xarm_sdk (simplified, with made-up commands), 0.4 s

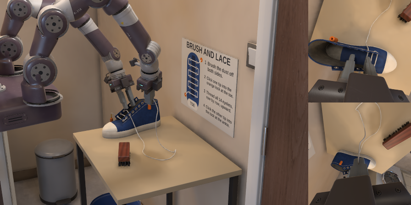R 457 -220 214, 18 34 -92, -90 -32 -30, 2. L 488 -1 121, 15 -38 -91, -99 -4 -14, 26. Base. Camera -353 -1557 782, 50 80 -35, 85 -53 -1
right.set_servo_cartesian([457.5, -219.6, 213.7, -162.3, 14.3, -66.0])
right.set_gripper_position(18)
left.set_servo_cartesian([487.8, -1.1, 120.7, -171.0, -22.6, -91.2])
left.set_gripper_position(234)
base.move(0.0, 0.0, 0.0)

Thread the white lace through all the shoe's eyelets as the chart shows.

right.set_servo_cartesian([485.0, -130.5, 144.1, -166.9, 33.4, -80.5])
right.set_gripper_position(0)
left.set_servo_cartesian([487.9, -0.9, 120.5, -171.1, -22.6, -91.2])
base.move(0.1, 0.2, 0.0)
